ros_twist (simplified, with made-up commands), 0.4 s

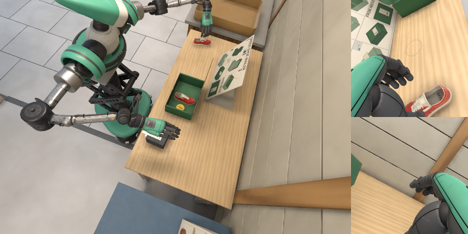R 555 -330 1021, 48 20 -85, 87 0 49, 96, tips 15 -12 123, 21 106 124, 4 106 125, -13 107 122, -28 104 102. L 505 522 908, -1 0 -100, -42 91 0, 54, tips 15 -12 124, 21 -81 125, 4 -81 125, -12 -82 121, -27 -84 110. Base. Camera 635 -632 1840, -7 42 -91, 94 34 8

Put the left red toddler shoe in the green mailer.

right_twist: {linear: {x: 0.000, y: 0.000, z: 0.000}, angular: {x: 0.00, y: 0.00, z: 0.00}}
right_gripper: {position: 0.096}
right_thumb: {thumb_x: 0.000, thumb_y: 0.000, thumb_z: 0.000}
right_index: {index_x: 0.000, index_y: 0.000, index_z: 0.000}
right_middle: {middle_x: 0.000, middle_y: 0.000, middle_z: 0.000}
right_ring: {ring_x: 0.000, ring_y: 0.000, ring_z: 0.000}
right_little: {little_x: 0.000, little_y: 0.000, little_z: 0.000}
left_twist: {linear: {x: -0.005, y: -0.006, z: -0.115}, angular: {x: 0.00, y: 0.00, z: 0.09}}
left_gripper: {position: 0.054}
left_thumb: {thumb_x: 0.000, thumb_y: 0.000, thumb_z: 0.000}
left_index: {index_x: 0.000, index_y: 0.000, index_z: 0.000}
left_middle: {middle_x: 0.000, middle_y: 0.000, middle_z: 0.000}
left_ring: {ring_x: 0.000, ring_y: 0.000, ring_z: 0.000}
left_little: {little_x: 0.000, little_y: 0.000, little_z: 0.000}
cmd_vel: {linear: {x: 0.000, y: 0.000}, angular: {z: 0.000}}
